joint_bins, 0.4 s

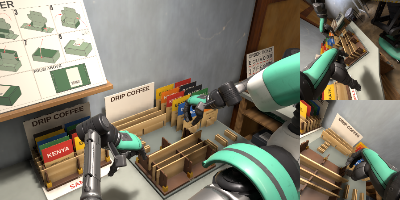R joints 113 37 -95 131 -126 89 -85, 449 -31 183, 17 -2 -99, 99 1 17, 10, tips 15 35 124, 24 59 125, 7 59 125, -10 40 66, -21 40 59. L joints 82 95 -64 122 126 -72 -69, 385 285 185, 18 -1 -98, 1 100 -1, 72, tips 15 12 123, 15 -106 124, 6 -44 75, -10 -40 66, -21 -39 59. Torso joints 210. Base. Camera -143 596 784, 69 -50 -52, -58 -81 2

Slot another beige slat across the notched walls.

112 128 107 137 98 125 144 25 128 128 128 128 128 128 128 128 128 128 128 128 128 128 128 128 129 128 129 128 128 128 190 128 128 128 128 128 128 128 128 128 128 128 128 128 128 128 128 128 128 128
